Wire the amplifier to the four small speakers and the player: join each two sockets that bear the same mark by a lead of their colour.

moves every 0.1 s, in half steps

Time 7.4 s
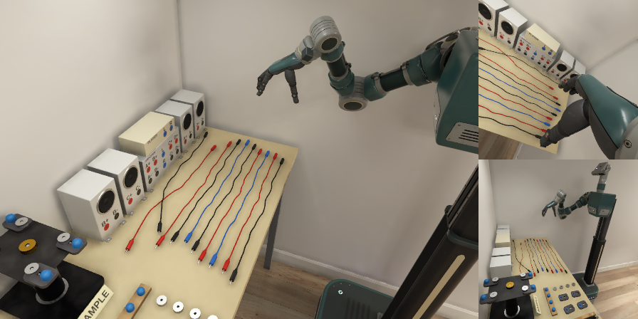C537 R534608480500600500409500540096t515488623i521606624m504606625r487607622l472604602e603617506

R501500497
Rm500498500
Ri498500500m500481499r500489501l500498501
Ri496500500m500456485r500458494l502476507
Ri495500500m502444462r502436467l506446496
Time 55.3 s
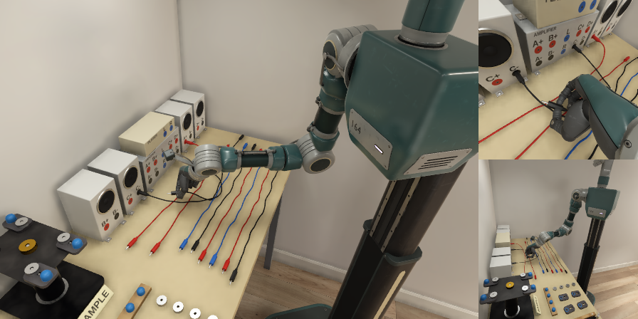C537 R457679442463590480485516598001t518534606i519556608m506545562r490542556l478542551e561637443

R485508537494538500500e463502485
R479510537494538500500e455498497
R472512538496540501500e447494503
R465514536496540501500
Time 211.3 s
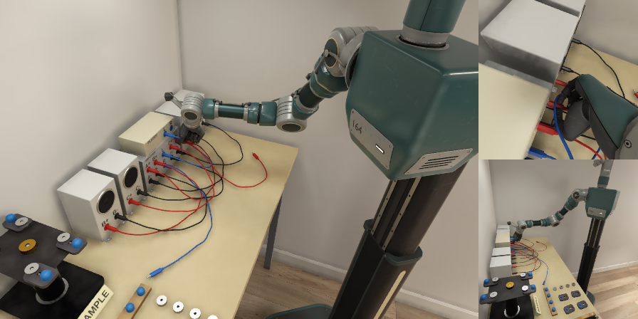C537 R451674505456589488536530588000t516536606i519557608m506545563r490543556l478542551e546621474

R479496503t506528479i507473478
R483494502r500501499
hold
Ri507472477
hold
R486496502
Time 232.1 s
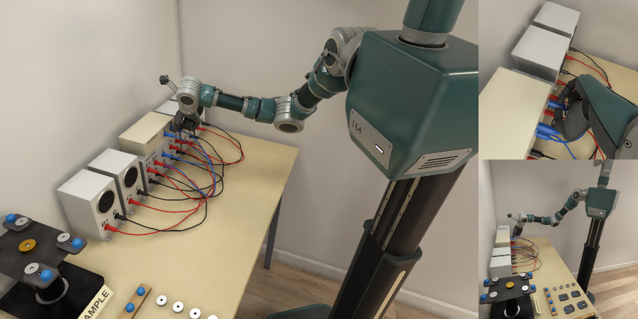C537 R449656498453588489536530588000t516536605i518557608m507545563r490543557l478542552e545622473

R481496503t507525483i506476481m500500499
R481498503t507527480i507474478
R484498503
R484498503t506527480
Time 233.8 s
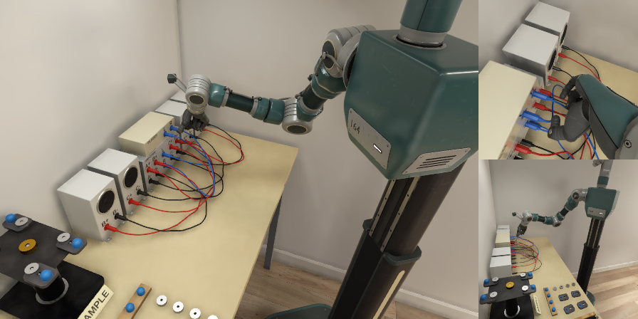C537 R459652490454588488534530589024t516520607i516574607m507543570r490541561l478539555e554623473

R554508376503462500500r500499505l500501503e563514487
R543516375503452500500t501499499r500500502l500500503e557506496
R533520379503444500500r500500502e545498503
R524520381503440500500e533492508
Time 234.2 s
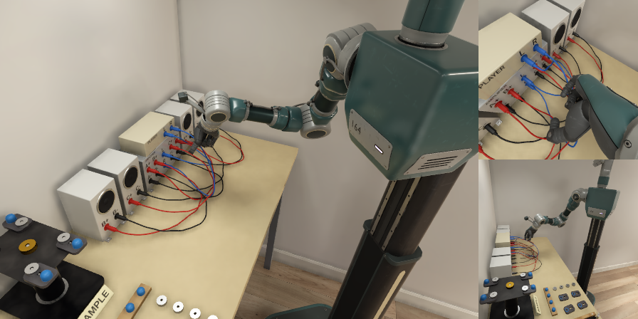C537 R468655465459588476505528596028t516517607i516577608m507544574r490541565l478540558e565625471

R520522382503438500500l500500501e523490512
R518524384501438502500e514492509
R516526381503440503500e502496506
R513526380503442503500e492500499
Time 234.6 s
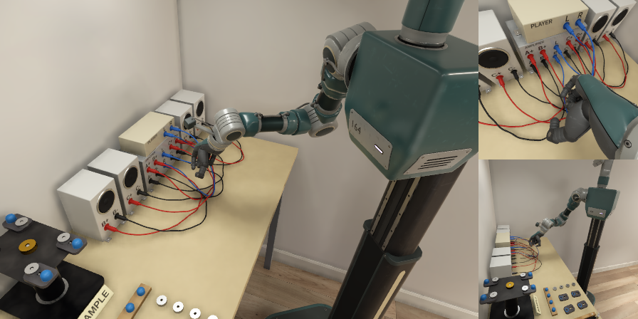C537 R472660440472589464463525590028t516517607i516577608m507544574r490541566l478540559e568624473

R510526386503452503500e484506490
R507524398501462502500l501499501
R505518424498476501500
R503512452498486501500
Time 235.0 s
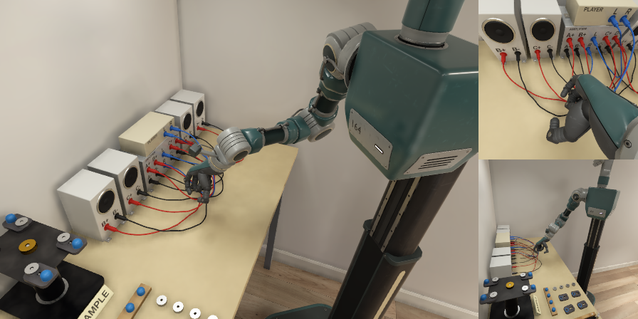C537 R473665420482589458440523576028t516517607i516577608m507544574r490541566l479539560e565626469

R503504479
R502500493500498500500
hold
hold
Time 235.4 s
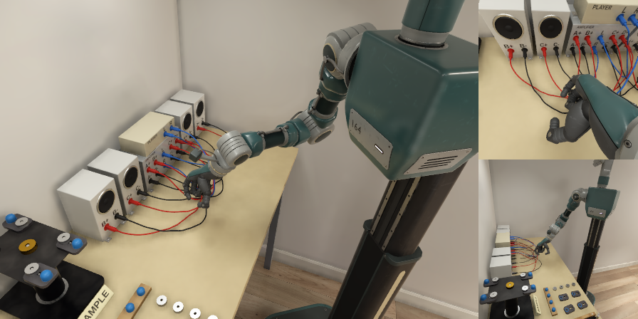C537 R473666417483589458438523575028t516517607i516577608m507544574r490540566l479539560e564627468

hold
hold
hold
hold
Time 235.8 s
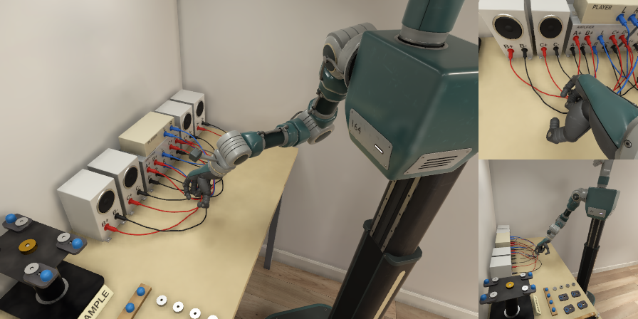C537 R473666417483589458438524575028t516517607i516577608m507544574r490540566l479539560e564627468

hold
hold
hold
hold
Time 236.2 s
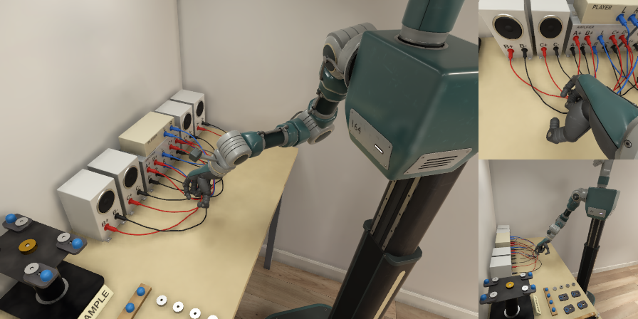C537 R473666417483589458438524575028t516517607i516577608m507544574r490540566l479539560e564627468

done
